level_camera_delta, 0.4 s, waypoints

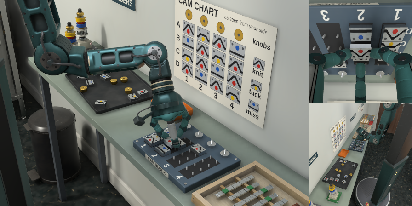R 51 671 967, 21 97 12, -8 -11 99, 28, tips 0 -27 151, 24 14 152, -11 6 146. Base. Camera 729, -1 50 87, 100 1 0

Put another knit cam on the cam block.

R500504500501501502485t500510497i485493494m499500501 B499500499
